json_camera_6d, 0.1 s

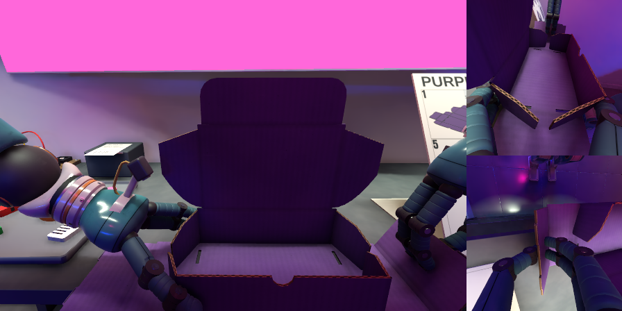R 244 123 289, -27 92 28, -96 -26 -7, 0, tips 0 -8 145, 12 7 145, -12 6 146. L -43 130 300, 88 45 12, 2 22 -97, 126, tips 0 81 141, 12 -75 144, -12 -71 146. Base. Head 0 17. Camera 247, 0 -96 -30
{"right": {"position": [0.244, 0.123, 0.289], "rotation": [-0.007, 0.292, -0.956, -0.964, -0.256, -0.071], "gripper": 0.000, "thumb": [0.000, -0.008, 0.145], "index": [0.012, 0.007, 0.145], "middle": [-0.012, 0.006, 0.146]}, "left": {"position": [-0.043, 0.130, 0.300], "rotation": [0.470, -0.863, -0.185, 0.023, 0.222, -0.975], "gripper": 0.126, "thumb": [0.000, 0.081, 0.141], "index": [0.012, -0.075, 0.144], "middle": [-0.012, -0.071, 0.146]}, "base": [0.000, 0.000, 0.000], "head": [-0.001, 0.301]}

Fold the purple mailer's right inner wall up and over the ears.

{"right": {"position": [0.231, 0.127, 0.290], "rotation": [-0.009, 0.287, -0.958, -0.995, 0.096, 0.038], "gripper": 0.000, "thumb": [0.000, 0.015, 0.131], "index": [0.012, -0.012, 0.136], "middle": [-0.012, -0.012, 0.136]}, "left": {"position": [-0.043, 0.130, 0.301], "rotation": [0.468, -0.865, -0.179, 0.026, 0.216, -0.976], "gripper": 0.122, "thumb": [0.000, 0.072, 0.145], "index": [0.012, -0.075, 0.144], "middle": [-0.012, -0.053, 0.150]}, "base": [0.000, 0.000, 0.000], "head": [-0.002, 0.301]}
